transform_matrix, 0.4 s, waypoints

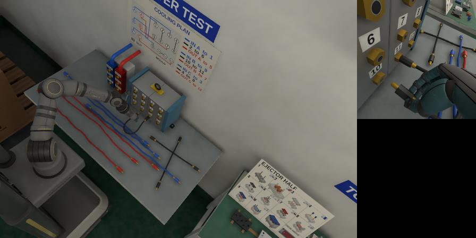R 560 -65 62, 38 20 -90, -3 -97 -23, 10, tips 13 29 104, 18 52 105, 4 49 106. Base. Camera -60 -570 1392, 50 19 -84, 61 -77 19
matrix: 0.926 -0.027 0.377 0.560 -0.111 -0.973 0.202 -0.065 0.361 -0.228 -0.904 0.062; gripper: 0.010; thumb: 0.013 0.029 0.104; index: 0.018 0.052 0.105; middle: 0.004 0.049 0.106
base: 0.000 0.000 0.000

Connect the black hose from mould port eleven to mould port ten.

matrix: 0.926 -0.026 0.377 0.567 -0.109 -0.974 0.201 -0.066 0.362 -0.227 -0.904 0.061; gripper: 0.000; thumb: 0.015 0.049 0.096; index: 0.017 0.040 0.101; middle: 0.004 0.041 0.102
